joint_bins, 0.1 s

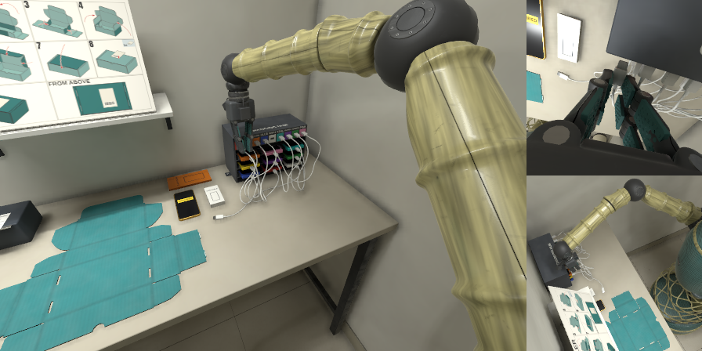R joints 126 0 47 65 -35 -85 16, 831 90 180, -15 -7 -99, 44 -90 0, 15. Torso joints 484. Base. Camera 139 2 531, 83 3 -56, 3 -100 0

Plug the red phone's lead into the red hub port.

127 128 128 127 128 128 127 0 128 128 128 128
